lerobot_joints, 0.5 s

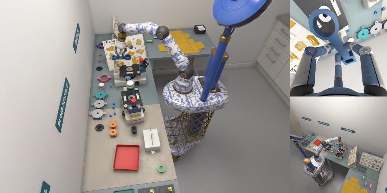R joints 39 34 5 70 3 67 -66, 543 -320 1119, 18 -1 -98, 85 50 15, 27, tips 0 -21 146, 21 12 147, -17 8 146. Torso joints 591. Base. Camera 524 1031 2093, -10 -66 -75, -99 14 0
{"j1.pos": 38.5, "j2.pos": 34.2, "j3.pos": 4.6, "j4.pos": 69.9, "j5.pos": 2.9, "j6.pos": 67.4, "j7.pos": -66.1, "grip.pos": 19, "thumb_x.pos": 0.0, "thumb_y.pos": -21.3, "thumb_z.pos": 146.4, "index_x.pos": 21.3, "index_y.pos": 11.5, "index_z.pos": 147.5, "middle_x.pos": -16.9, "middle_y.pos": 8.1, "middle_z.pos": 145.9, "t1.pos": 591.4, "forward.pos": 0.0, "left.pos": 0.0, "turn_left.pos": 0.0}

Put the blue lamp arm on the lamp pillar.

{"j1.pos": 40.4, "j2.pos": 35.7, "j3.pos": 4.3, "j4.pos": 70.1, "j5.pos": 3.5, "j6.pos": 65.3, "j7.pos": -67.8, "grip.pos": 9, "thumb_x.pos": 0.0, "thumb_y.pos": -20.6, "thumb_z.pos": 145.5, "index_x.pos": 16.3, "index_y.pos": 9.5, "index_z.pos": 145.5, "middle_x.pos": -15.2, "middle_y.pos": 8.9, "middle_z.pos": 145.3, "t1.pos": 591.5, "forward.pos": -0.1, "left.pos": 0.0, "turn_left.pos": 0.0}
